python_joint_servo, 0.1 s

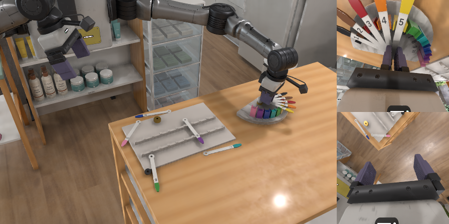R joints 102 23 -71 91 -80 93 11, 526 -26 335, 13 31 -94, 88 -47 -3, 94. L joints 76 64 -78 59 88 -93 24, 527 614 52, -10 -6 -99, 50 -87 0, 11. Torso joints 624. Base. Camera 1290 -50 768, -72 27 -64, 35 94 0
right.servo_j([1.778, 0.403, -1.239, 1.597, -1.389, 1.631, 0.187])
right.gripper.move(0.094)
left.servo_j([1.331, 1.124, -1.354, 1.028, 1.530, -1.627, 0.416])
left.gripper.move(0.011)
torso.move(0.624)
base.move(0.000, 0.000, 0.000)

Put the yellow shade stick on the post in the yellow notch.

left.servo_j([1.331, 1.125, -1.354, 1.029, 1.530, -1.626, 0.416])
left.gripper.move(0.026)
